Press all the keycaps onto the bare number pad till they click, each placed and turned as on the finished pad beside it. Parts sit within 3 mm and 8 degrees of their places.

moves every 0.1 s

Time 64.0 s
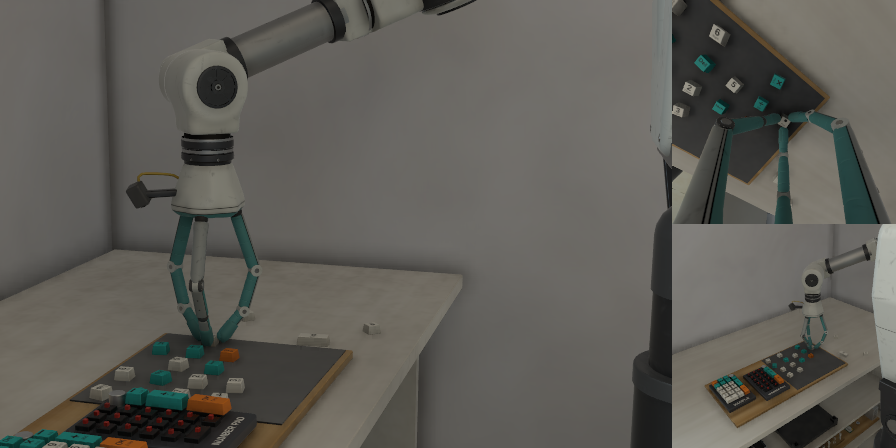C511 R461596553500600500512500599014t500488699i513507700m488506700e532488595

Rt500505498i493497497
Rt500503499i494498498m506497498
R501497499t500503500i493497498m507497498
R501489499t500503499
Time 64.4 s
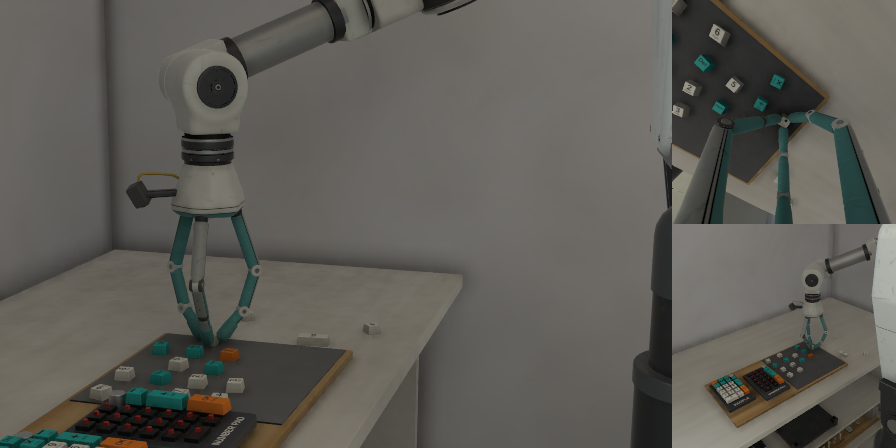C511 R461595553500600500512500599013t500489699i513507699m488506699e532488595

R501480498t500504499
R501477493
R502481485
R503487470501501499500
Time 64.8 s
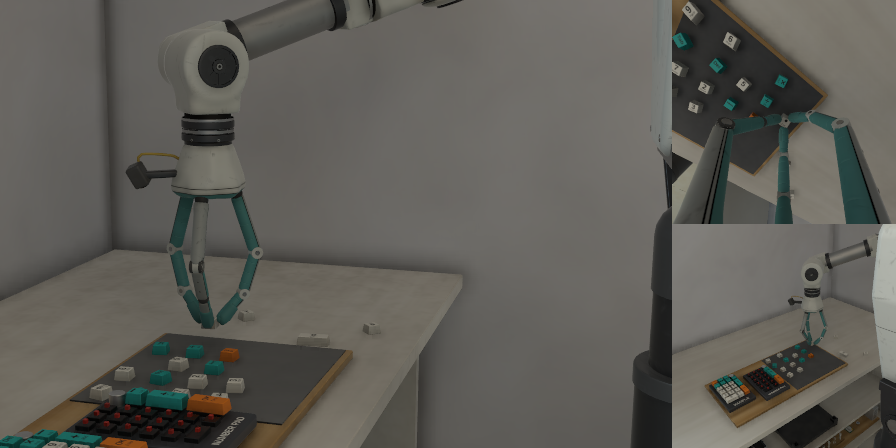C511 R461589550500600500512500599013t500489699i513507699m488506699e532486596

R505493454502502498500e478497487
R507496437503503498500
R508496427504504497500
R509494420504504497500
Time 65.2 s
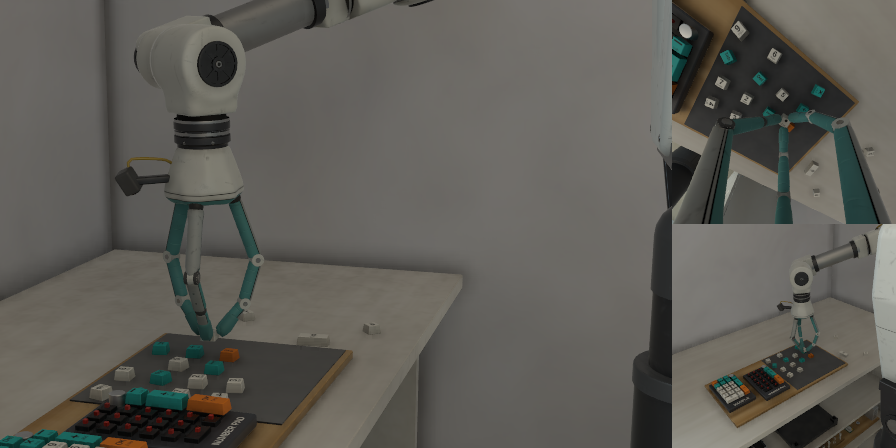C511 R464588532502600503516496599013t500489699i513507699m488506699e523486590

R509491419505504497500
R510492418504504498500
R510494418504504498500
R510497418504504498500
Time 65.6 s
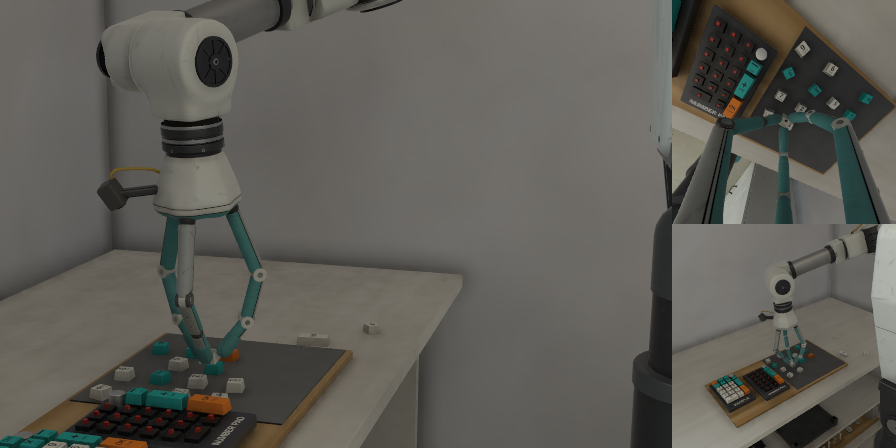C511 R467586506505600508520491598013t500489699i513507699m488506699e508488575

R509499420504504498500
R508501429504503498500
R507503442503503498500
R505503463502502499500e484504468
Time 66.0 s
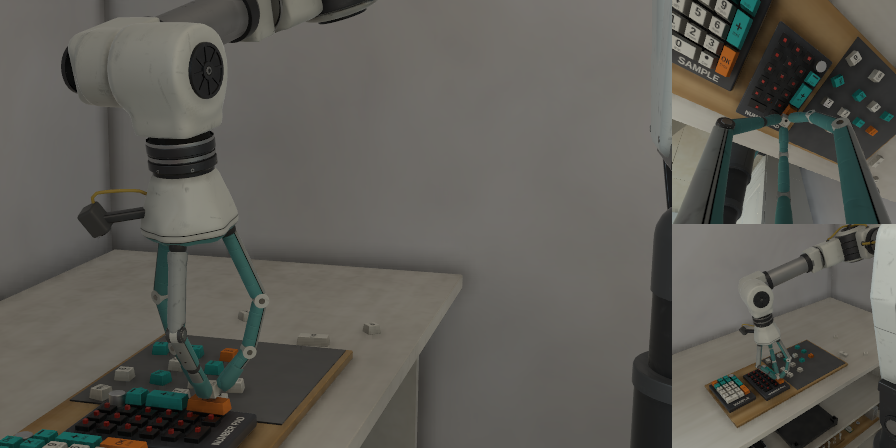C511 R469587484508599512523486596013t500489699i513507699m488506699e496491557

R504501481
Ri492498498m508497498
hold
R501499499
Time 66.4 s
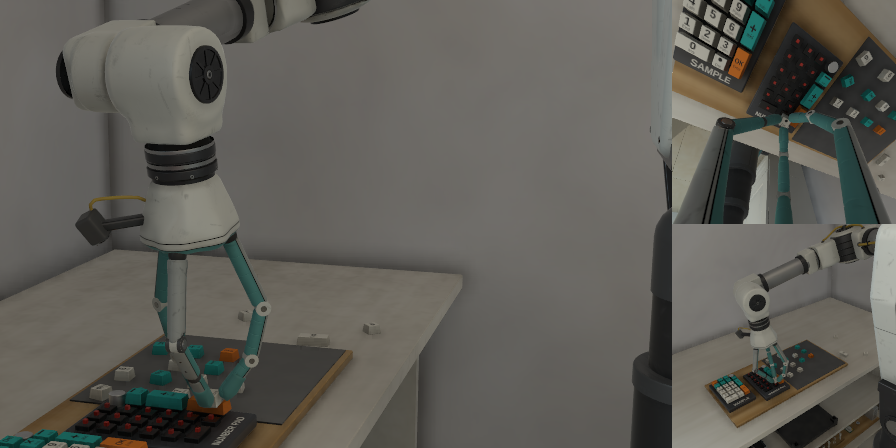C511 R470587482508599513524486596013t500489699i512508699m488506700e494491552

hold
Rt500502499i494498498m507498497
Rt500501499i495498498
Rm506499498
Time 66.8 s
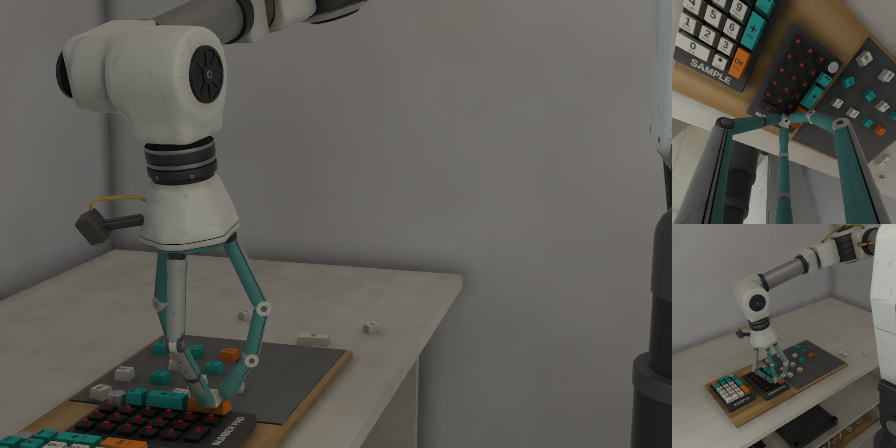C511 R470587482508599513524486596013t500489699i513508699m489506699e494491553

Rt500503499i493497498m507498498
Rm508498497
Rm508497497
Ri492497497
